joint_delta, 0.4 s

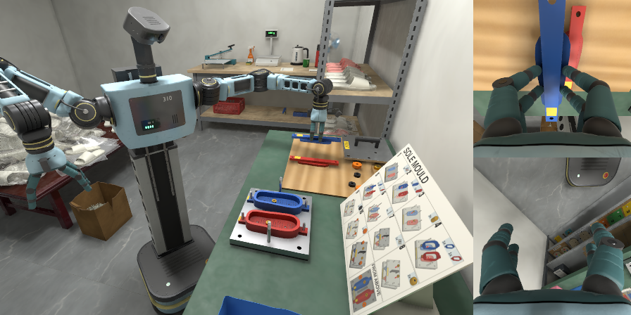R joints 25 132 -21 135 -56 71 112, 302 -359 198, 0 0 -100, 0 100 0, 112, tips 19 -66 131, 19 66 131, -19 66 131, -19 -66 131. L joints 75 96 -74 81 -89 91 -65, 360 616 123, 0 0 -100, 64 -77 0, 30, tips 19 23 131, 19 -23 132, -19 -22 132, -19 21 131. Torso joints 684. Base. Camera 1052 -256 603, -74 47 -48, 55 83 -3

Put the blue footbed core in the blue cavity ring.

R502500498501500500499500 L531369564568467594692485t500475489i500536481m500536481r500465481 B500500500
